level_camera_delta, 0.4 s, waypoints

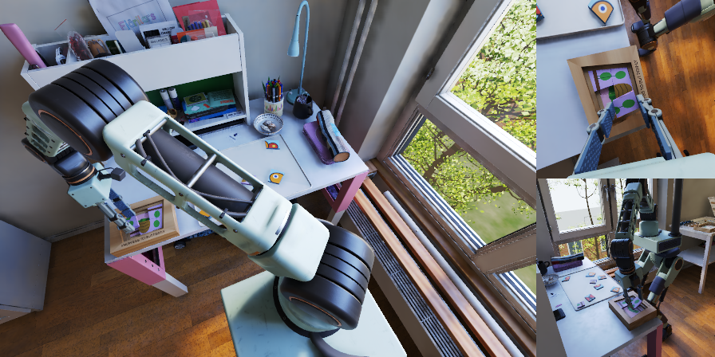R -420 644 302, 18 97 -18, 36 -23 -90, 48. Base. Head -22 55. Camera 729, 0 82 57, 100 0 0

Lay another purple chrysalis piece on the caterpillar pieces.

R489501491499508500497 B500500500
